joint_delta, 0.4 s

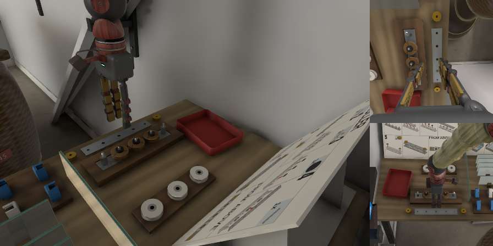R joints -27 8 41 104 0 27 -44, 431 204 81, 0 0 -100, -94 34 0, 44. Torso joints 262. Camera 790 -201 418, -32 76 -56, 91 42 5

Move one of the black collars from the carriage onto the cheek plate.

R552548480439495534454487
